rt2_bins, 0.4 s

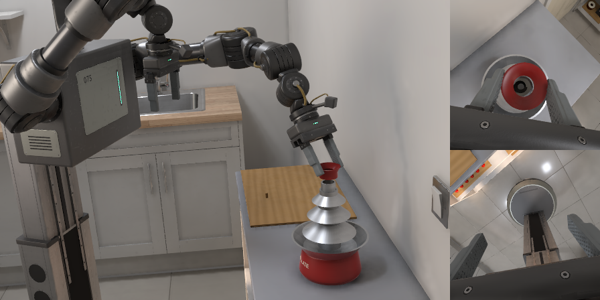R 317 4 431, 0 0 -100, 0 -100 0, 110. L 744 -10 282, 48 -30 -83, -53 -85 0, 55. Base. Camera 1035 -1312 791, -37 87 -32, 93 37 -7

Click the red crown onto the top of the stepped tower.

0 128 128 128 128 128 128 0 128 128 121 128 128 128 149 128 128 128
